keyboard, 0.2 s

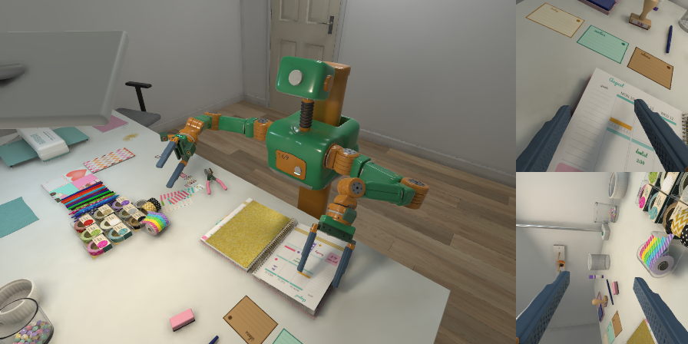R -276 479 667, -24 23 -94, 7 97 22, 80. L 145 588 404, -40 65 -64, -92 -32 24, 80. Camera 1375, 0 58 82, 100 0 0

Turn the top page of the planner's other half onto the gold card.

L> a1 r19 w1 i5 j6
